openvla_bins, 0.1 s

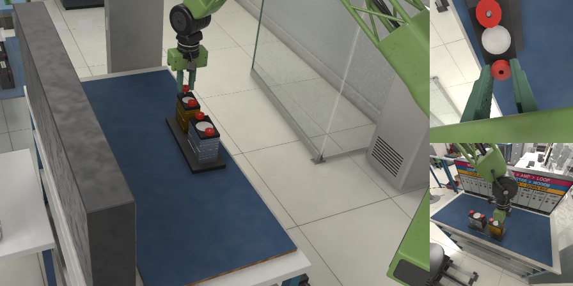R -91 -164 1544, -10 78 62, -90 19 -38, 26. Base. Camera 973, 9 -78 -62

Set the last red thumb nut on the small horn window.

128 129 129 130 114 117 1 128 128 128
